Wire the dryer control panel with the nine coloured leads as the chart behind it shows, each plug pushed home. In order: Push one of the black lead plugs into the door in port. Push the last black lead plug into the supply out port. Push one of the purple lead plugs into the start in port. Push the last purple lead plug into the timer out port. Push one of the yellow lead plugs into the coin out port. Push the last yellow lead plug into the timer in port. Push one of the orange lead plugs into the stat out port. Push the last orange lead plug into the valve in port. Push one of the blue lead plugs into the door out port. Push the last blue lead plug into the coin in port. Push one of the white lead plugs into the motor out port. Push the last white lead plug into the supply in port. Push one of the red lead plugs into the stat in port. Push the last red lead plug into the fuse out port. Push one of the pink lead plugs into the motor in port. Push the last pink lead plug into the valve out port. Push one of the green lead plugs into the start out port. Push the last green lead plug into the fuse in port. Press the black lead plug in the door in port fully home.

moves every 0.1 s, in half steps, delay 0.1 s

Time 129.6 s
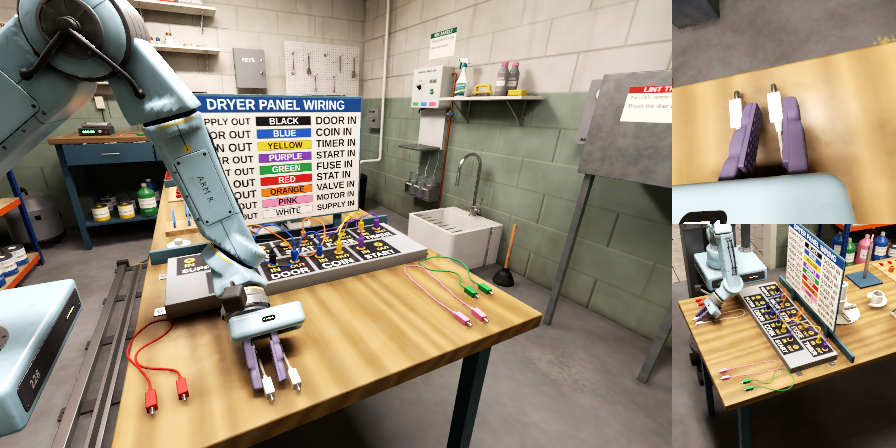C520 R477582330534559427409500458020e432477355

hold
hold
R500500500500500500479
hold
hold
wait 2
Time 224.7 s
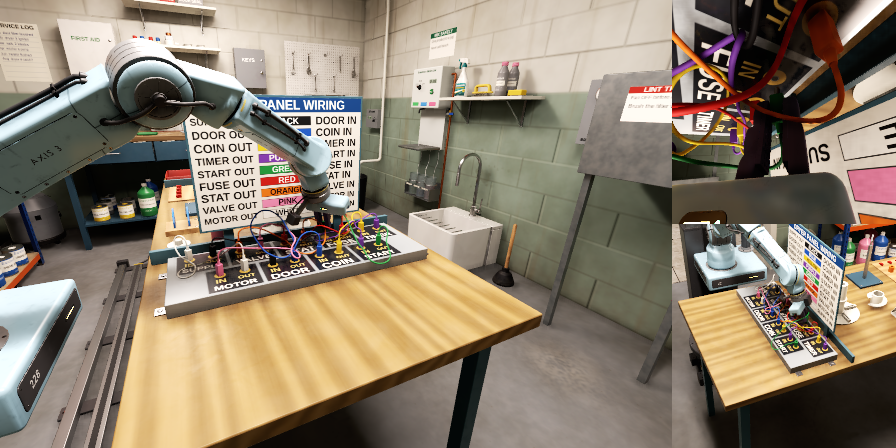C520 R493569446513593535408499539010e435489375

hold
hold
hold
R501500498
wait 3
R498506501501500498500
R498512501
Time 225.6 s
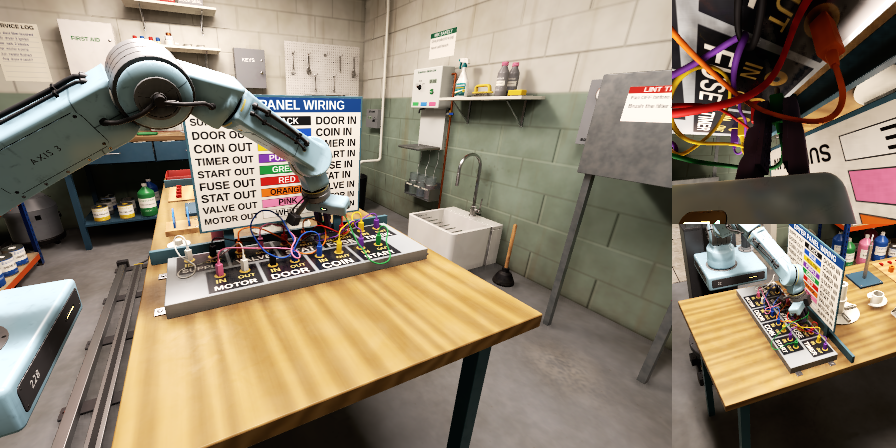C520 R493569446513593535408499539010e435489375

R499514498
R500514500
R500516500e509510494
R500522500e511514495
R500532500e508516500
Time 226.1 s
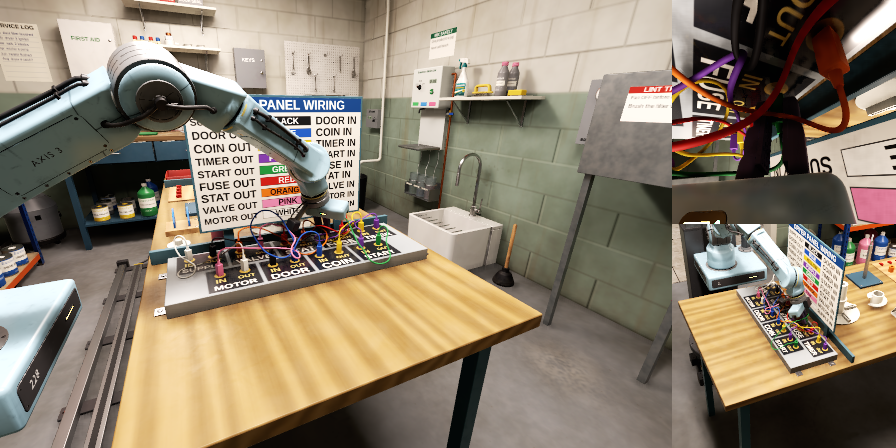C520 R493572446515592535408500539010e436490374

R498536501
R498532501
R500528500499498502500
R500514500
R500502500
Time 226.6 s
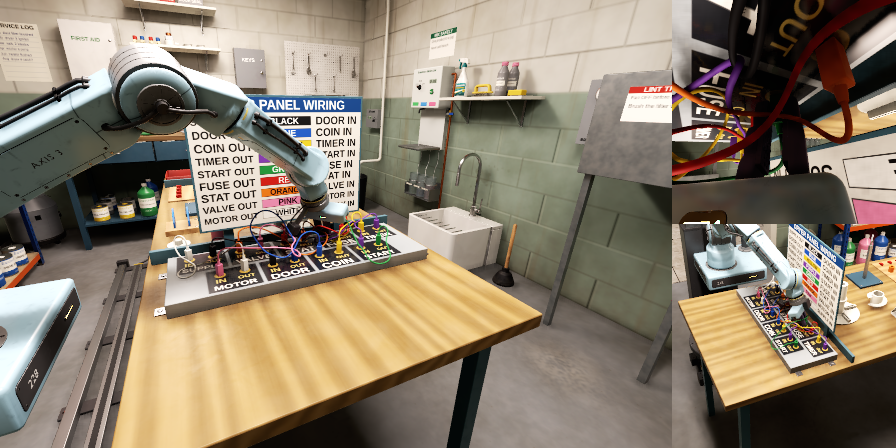C520 R493574446516592536408501538010e437491374

R500500500499500502500
hold
hold
R500498500500500500519
hold
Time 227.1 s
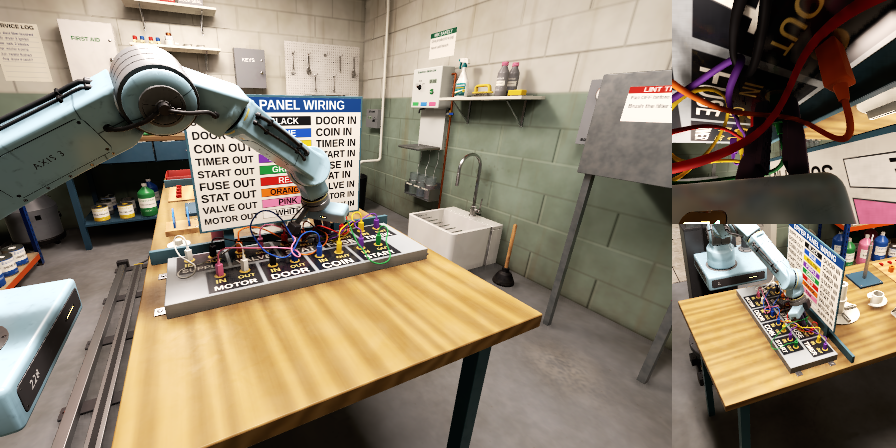C520 R493574446515592536408500538010e437491374

hold
R500500500
hold
hold
R497488497
R491468490
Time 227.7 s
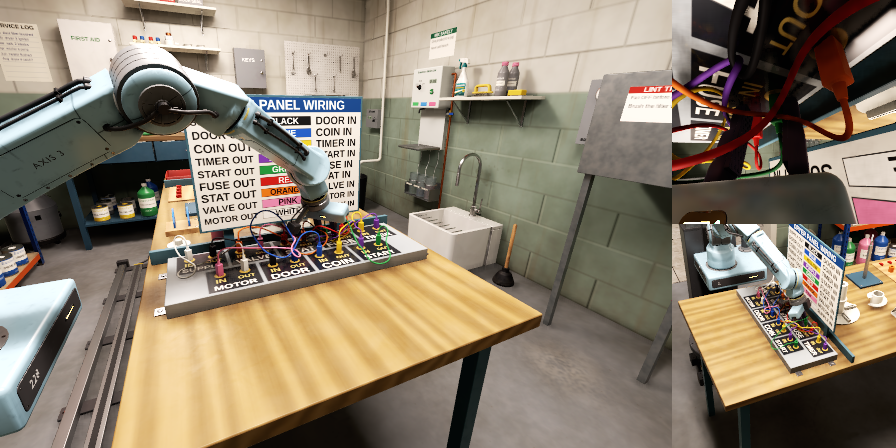C520 R493574446515592536408500538029e436491374

R485444483500496500500
R482426480502490499500
R483414475502484499500
R487408472504478499500
R491420457506472500500
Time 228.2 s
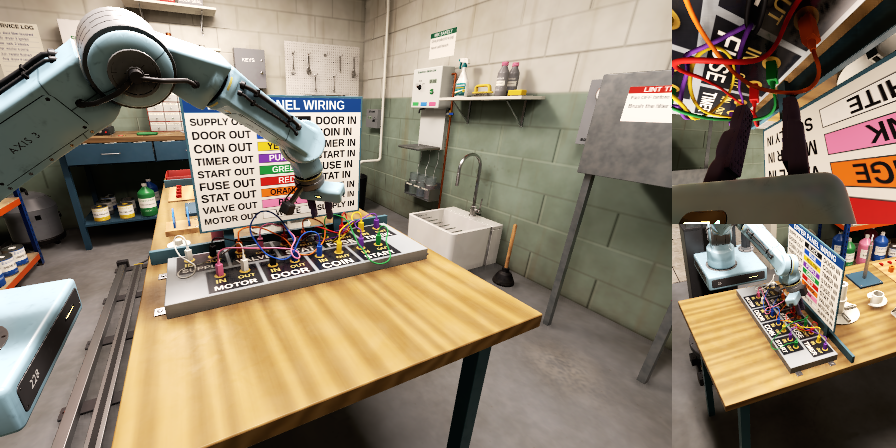C520 R489558441513592537405500532029e432481367

R492446430504470501500
R494470413504468501500
R494482406506468500500
R495492402506468500500
R495496402506468500500
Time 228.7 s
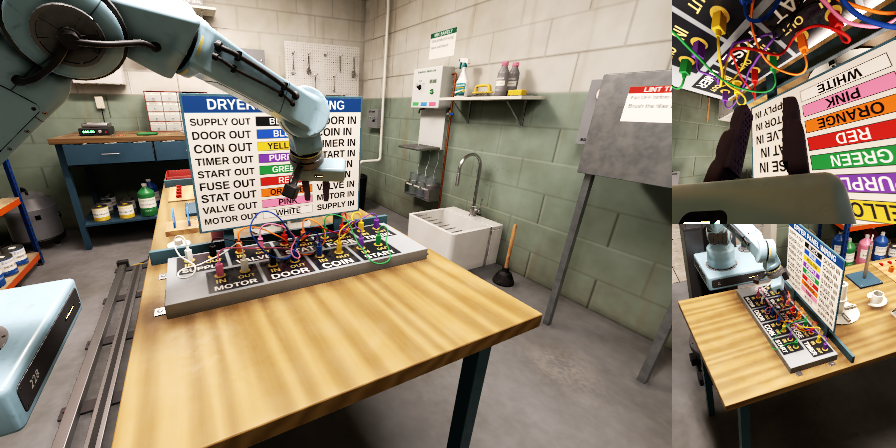C520 R487544422501590544400500504029e430474346

R495496402506470500500
R496496404504470501500
R495494408504472501500
R497496416504476501500
R497496424502480501500
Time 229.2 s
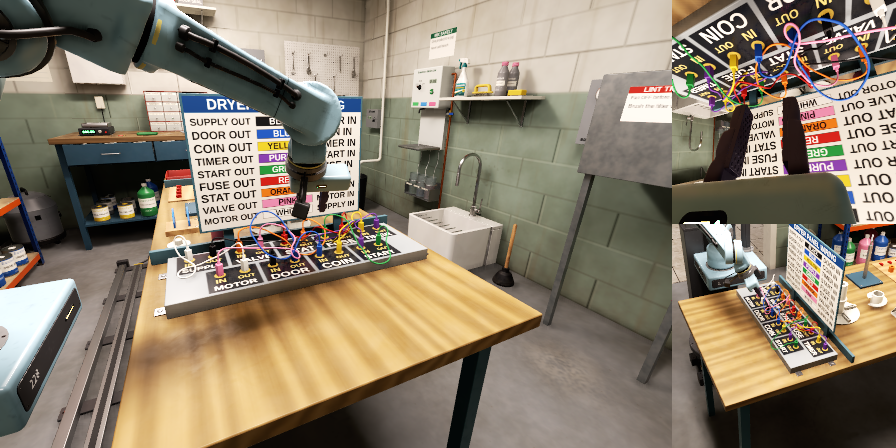C520 R485542395488588547403500475029e429475325

R496496437502484501500
R497498457502490501500
R499500482
hold
R500500500
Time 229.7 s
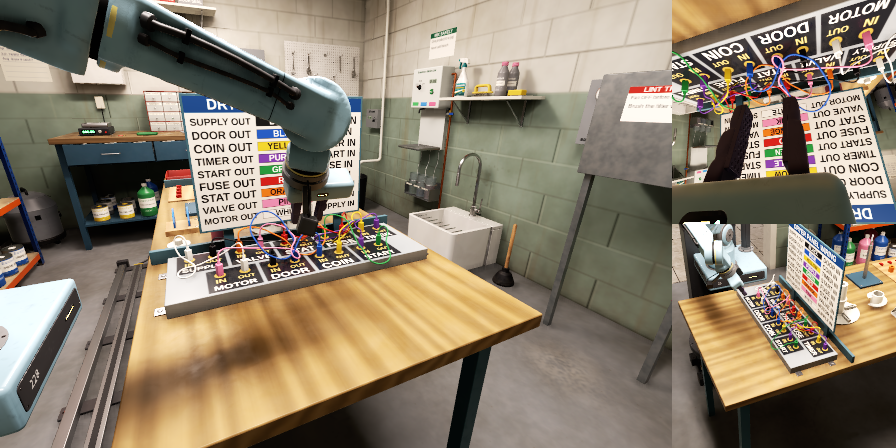C520 R485542381482586547407500464029e428477315

hold
R494508508500498500493
R481524522502496501500
R470538537505492503500
R464550543505490503500
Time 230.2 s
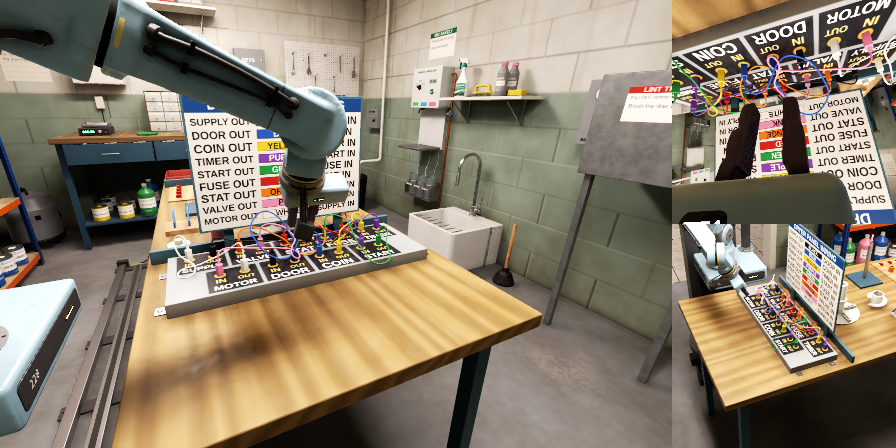C520 R482545384480586548408500462022e428477316

R462556545507490502500e521528501
R464556543507490502500e525534500
R466552538507492502500
R470548535505492503500
R476542527505494503500
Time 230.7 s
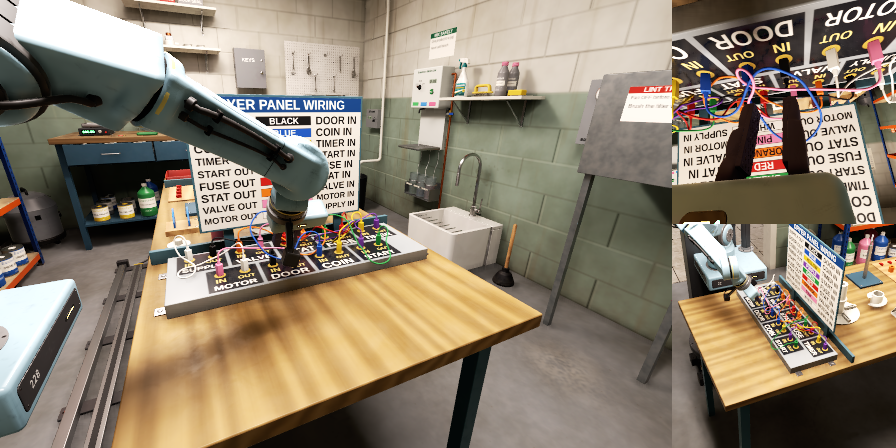C520 R472560396473582550412500453022e434484316

R481534522502496501500
R487522514502496501500
hold
R500502500500500500500
hold
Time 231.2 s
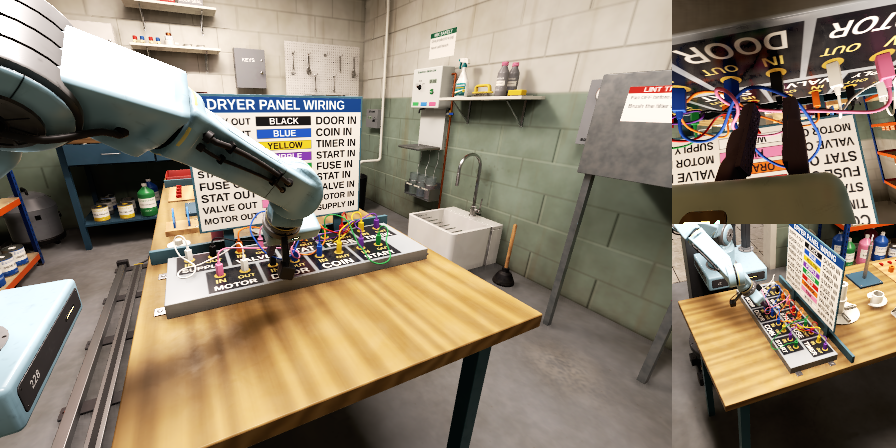C520 R469567400470581551413500450022e438489318

hold
R497510505
R493522512
R490526517
R489524515
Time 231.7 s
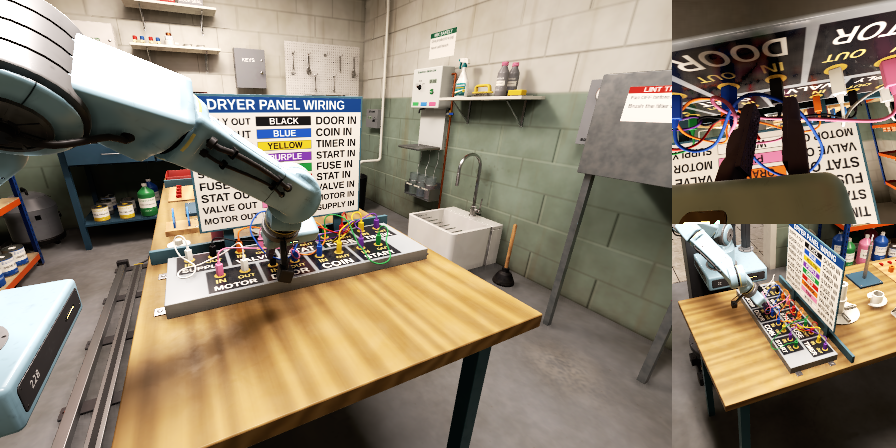C520 R468570402470581551413500450022e439490319

R493520512
R494516510
R495510505
R499504502
R501500502
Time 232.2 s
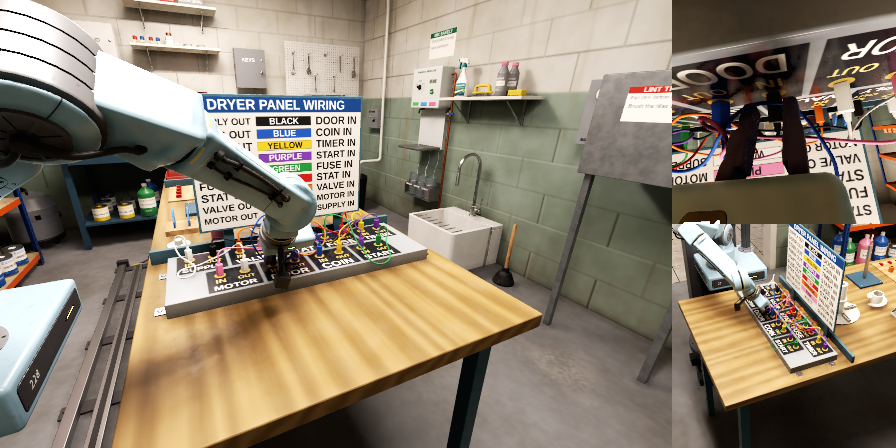C520 R466574404470581551413500450022e440493321

hold
R501500502500500500477
R502500501
R505500503
hold
hold
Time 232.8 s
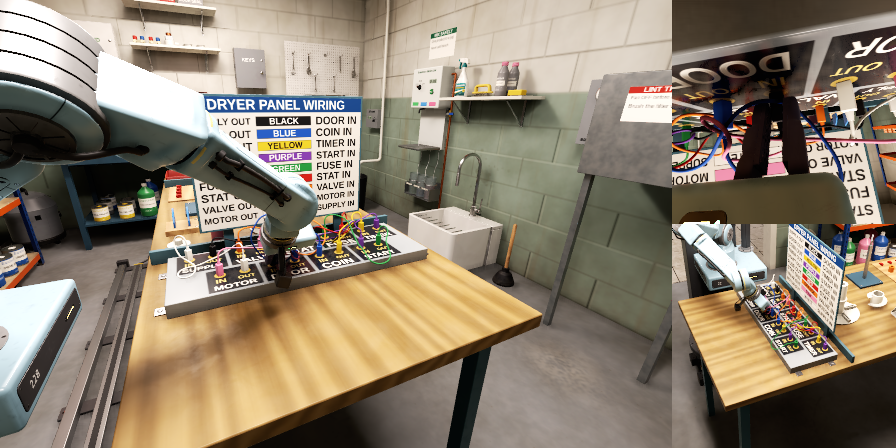C520 R466574404470581551413500450011e441493321

R501510502
R501518502
R501526502
R501532502
R501534502
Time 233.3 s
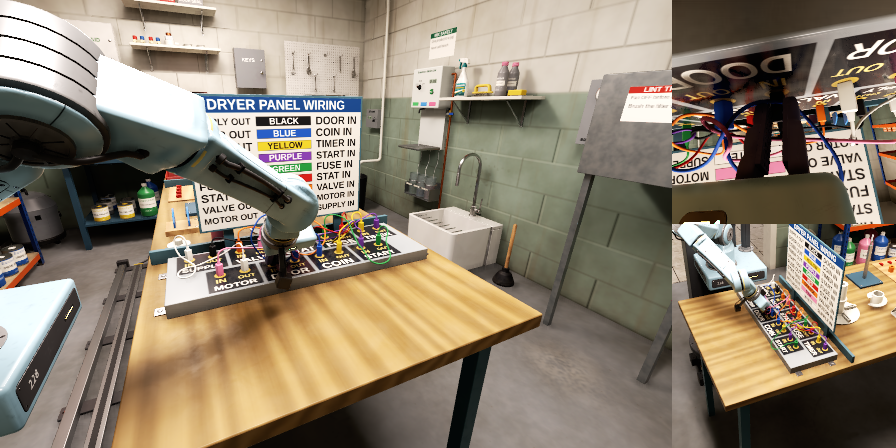C520 R467574404470580552413500450010e441494321

R501530502
R501516502
R499502502
R499498502
hold
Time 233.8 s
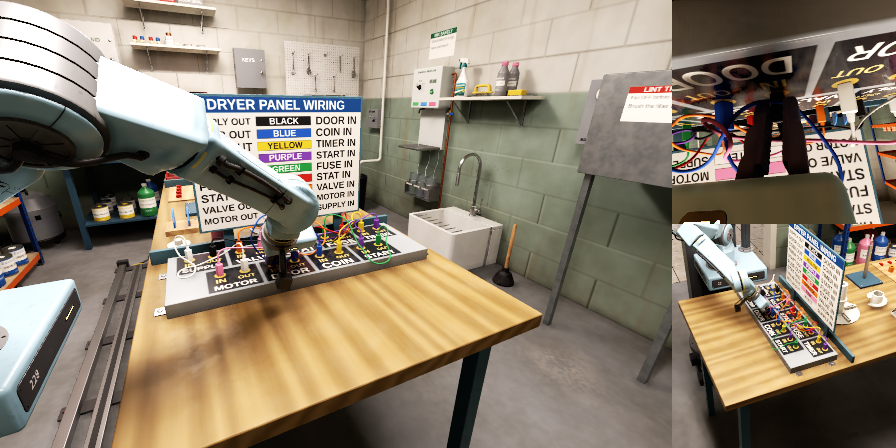C520 R467574404470580552413500450010e441493321

hold
R501498502500500500517
hold
hold
hold
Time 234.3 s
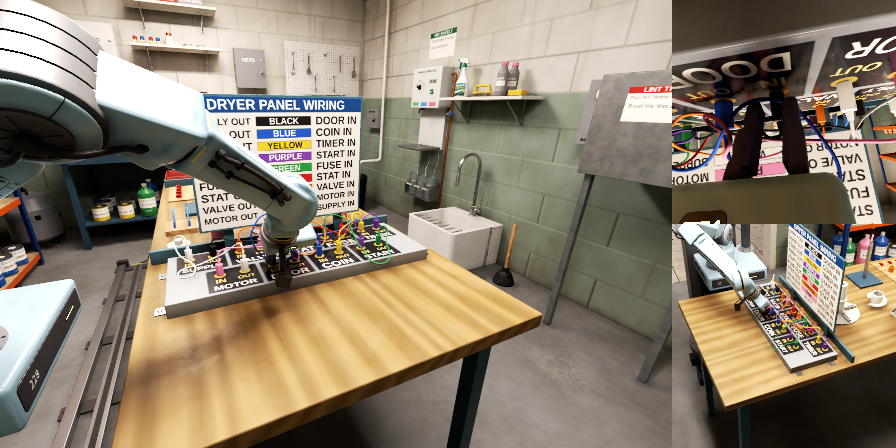C520 R467574404471581551413500450024e440493321

R501492496
R506474484
R509456473500502500500
R514444465
R516432467498506499500
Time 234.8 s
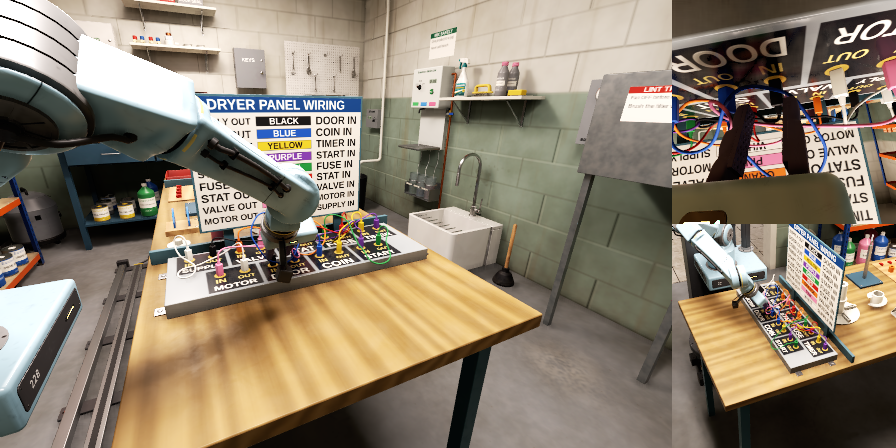C520 R468568401471581551413500450028e438489319

R517420469495508497500
R521418468493510496500
R532430463493510496500
R543446458493510498500
R546466455494508500500
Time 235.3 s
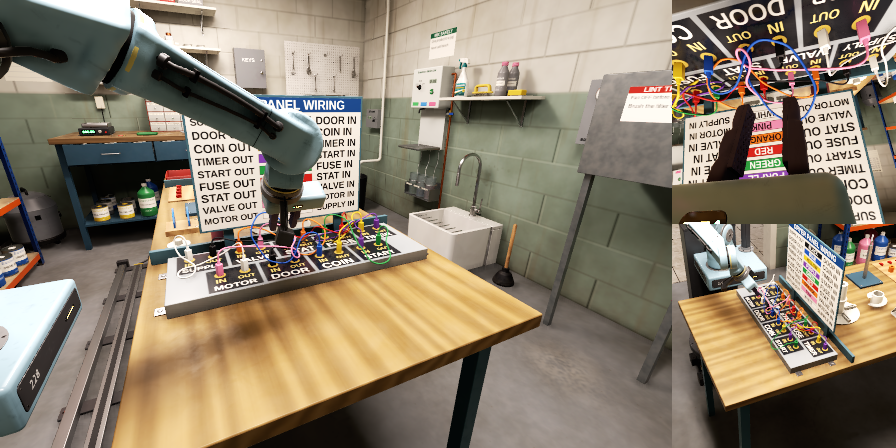C520 R473548392477584549410500457028e428477316

R547480459496508499500
R540488465498506499500
R528494474498504499500
R512498489
hold
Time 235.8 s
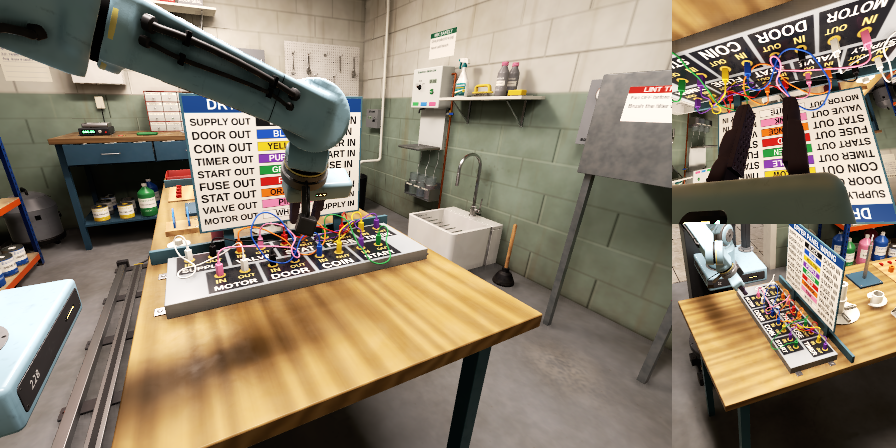C520 R484542381481586547407500463028e428477315

hold
hold
hold
hold
hold
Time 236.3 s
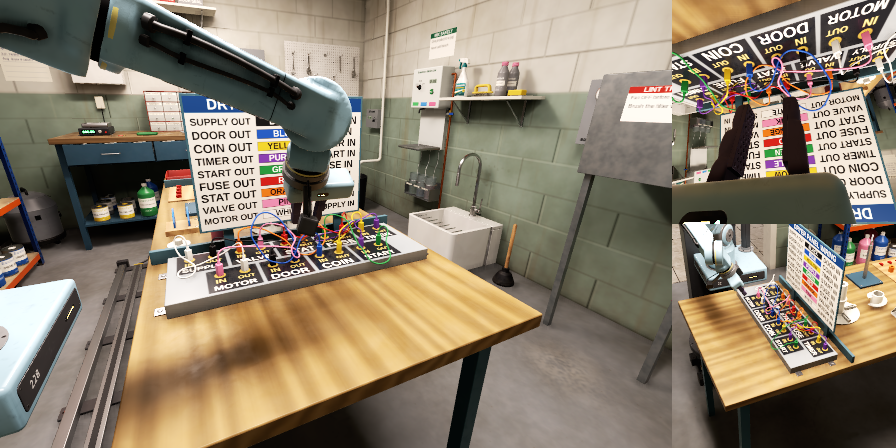C520 R485542381482586547407500464028e428477315

hold
hold
hold
hold
hold
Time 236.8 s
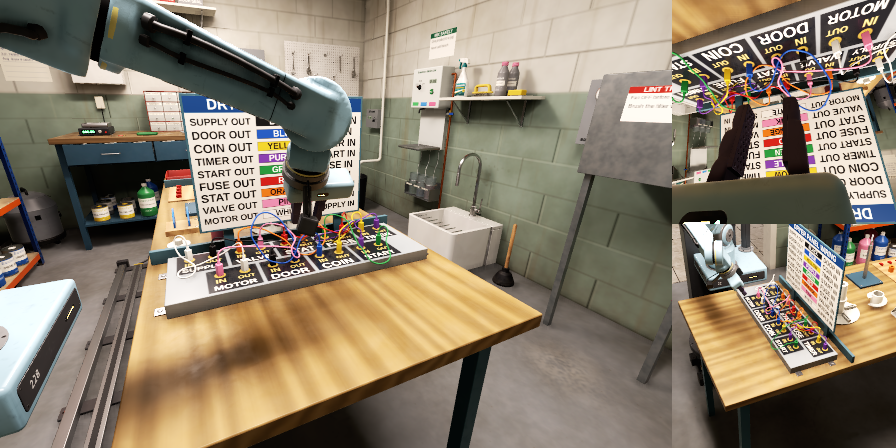C520 R485542381482586547407500464028e428477315

done
